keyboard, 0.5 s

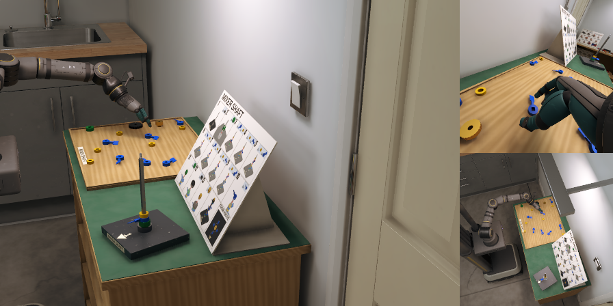R -283 701 1987, 44 86 25, 50 0 -87, 32, tips 13 9 105, 13 70 105, 5 37 62. Base. Camera 760, 0 38 93, 100 0 0

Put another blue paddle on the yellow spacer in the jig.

> d2 w2 e14 x1
